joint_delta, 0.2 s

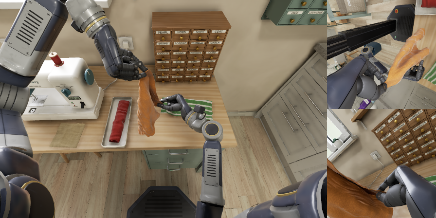R joints 71 -20 -66 108 52 -54 8, 467 15 425, 18 95 -26, 98 -18 5, 0, tips 13 40 124, 17 51 126, 7 45 63, -11 43 56, -22 42 51. L joints 34 85 -54 85 122 -108 -154, 425 59 628, 19 -81 -56, 83 -17 53, 0, tips 15 -40 123, 17 -54 124, 6 -45 63, -10 -43 56, -22 -42 51. Torso joints 586. Base. Head 0 55. Camera 105 1 904, 57 0 -82, 0 -100 0

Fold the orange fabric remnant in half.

R484512532542466471496500t504518493i503482492m500500500r500500500l500500500 L504490496503492499492500t501488495i502512495m500500500r500500500l500500500 B500500500
